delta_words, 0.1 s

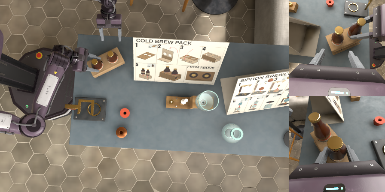R -244 1346 284, 70 71 -7, -10 -1 -99, 53. L -167 1288 401, -1 82 -58, -100 0 2, 72. Camera 1436, -1 100 9, 100 1 0

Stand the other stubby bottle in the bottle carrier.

R left 1 down 2 tipaway 0 open 19 L right 0
